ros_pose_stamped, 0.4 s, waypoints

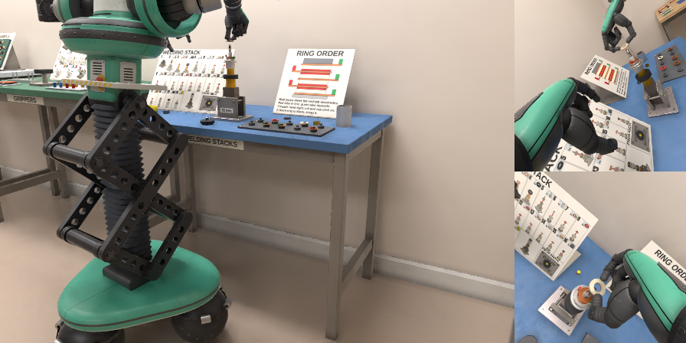R 473 -50 1046, -5 13 -99, 94 35 0, 14, tips 18 26 107, 18 65 108, 6 45 65, -10 42 58, -22 42 52. L 455 216 1040, 21 -37 -91, -46 78 -42, 47, tips 15 -4 125, 15 -90 125, 7 -43 74, -10 -40 66, -22 -39 60. Base. Camera -790 -1147 1049, 76 58 -30, 61 -79 -1
right_pose: {position: {x: 0.4726, y: -0.0501, z: 1.0462}, orientation: {x: -0.568, y: -0.820, z: -0.040, w: 0.059}}
right_gripper: {position: 0.0136}
right_thumb: {thumb_x: 0.0175, thumb_y: 0.0264, thumb_z: 0.1071}
right_index: {index_x: 0.0176, index_y: 0.0654, index_z: 0.1083}
right_middle: {middle_x: 0.0063, middle_y: 0.0447, middle_z: 0.0646}
right_ring: {ring_x: -0.0098, ring_y: 0.0416, ring_z: 0.0578}
right_little: {little_x: -0.0219, little_y: 0.0416, little_z: 0.0523}
left_pose: {position: {x: 0.4548, y: 0.2160, z: 1.0396}, orientation: {x: -0.254, y: 0.943, z: -0.211, w: 0.052}}
left_gripper: {position: 0.0475}
left_thumb: {thumb_x: 0.0150, thumb_y: -0.0039, thumb_z: 0.1245}
left_index: {index_x: 0.0149, index_y: -0.0896, index_z: 0.1251}
left_middle: {middle_x: 0.0065, middle_y: -0.0431, middle_z: 0.0738}
left_ring: {ring_x: -0.0101, ring_y: -0.0403, ring_z: 0.0659}
left_little: {little_x: -0.0217, little_y: -0.0391, little_z: 0.0597}
base: {forward: 0.0000, left: 0.0000, turn_left: 0.000}

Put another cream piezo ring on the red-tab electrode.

right_pose: {position: {x: 0.4719, y: -0.0496, z: 1.0350}, orientation: {x: -0.568, y: -0.820, z: -0.046, w: 0.053}}
right_gripper: {position: 0.0000}
right_thumb: {thumb_x: 0.0174, thumb_y: 0.0294, thumb_z: 0.1056}
right_index: {index_x: 0.0185, index_y: 0.0610, index_z: 0.1064}
right_middle: {middle_x: 0.0063, middle_y: 0.0448, middle_z: 0.0646}
right_ring: {ring_x: -0.0099, ring_y: 0.0410, ring_z: 0.0584}
right_little: {little_x: -0.0213, little_y: 0.0408, little_z: 0.0529}
left_pose: {position: {x: 0.4548, y: 0.2166, z: 1.0395}, orientation: {x: -0.254, y: 0.943, z: -0.211, w: 0.052}}
left_gripper: {position: 0.0478}
left_thumb: {thumb_x: 0.0151, thumb_y: -0.0036, thumb_z: 0.1245}
left_index: {index_x: 0.0149, index_y: -0.0898, index_z: 0.1251}
left_middle: {middle_x: 0.0065, middle_y: -0.0431, middle_z: 0.0737}
left_ring: {ring_x: -0.0101, ring_y: -0.0404, ring_z: 0.0660}
left_little: {little_x: -0.0210, little_y: -0.0390, little_z: 0.0592}
base: {forward: 0.0000, left: 0.0001, turn_left: 0.000}
